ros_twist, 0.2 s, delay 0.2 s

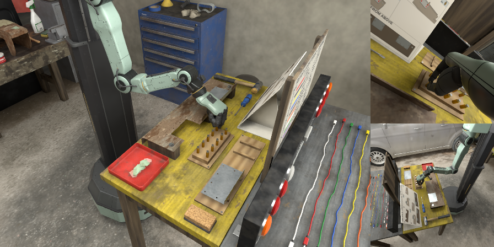R 551 249 863, 8 3 -100, 94 34 9, 0, tips 19 46 148, 22 68 150, 8 52 79, -14 50 71. Base. Camera 1221 -414 1628, -63 46 -63, 60 80 -1

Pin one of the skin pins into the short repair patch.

twist: {linear: {x: -0.002, y: 0.004, z: 0.165}, angular: {x: 0.00, y: 0.00, z: 0.00}}
gripper: {position: 0.000}
thumb: {thumb_x: 0.000, thumb_y: 0.000, thumb_z: 0.000}
index: {index_x: 0.000, index_y: 0.000, index_z: 0.000}
middle: {middle_x: 0.000, middle_y: 0.000, middle_z: 0.000}
ring: {ring_x: 0.000, ring_y: 0.000, ring_z: 0.000}
cmd_vel: {linear: {x: 0.000, y: 0.000}, angular: {z: 0.00}}
